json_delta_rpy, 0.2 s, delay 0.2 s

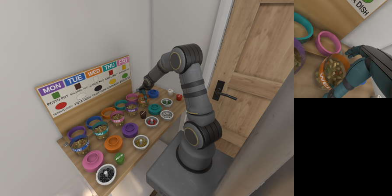R 513 -194 955, 0 0 -100, 87 -50 0, 81, tips 13 -18 99, 18 97 100, 3 97 101. Base. Camera 2 372 1486, 53 -62 -58, -77 -64 -2

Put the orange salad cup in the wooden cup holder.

{"arm": {"position": {"x": 0.2, "y": -0.2, "z": -0.7}, "grip": 0.94, "thumb": {"thumb_x": -0.3, "thumb_y": 5.3, "thumb_z": 0.6}, "index": {"index_x": 0.0, "index_y": -4.9, "index_z": 0.8}, "middle": {"middle_x": 0.0, "middle_y": -5.6, "middle_z": 0.2}}}
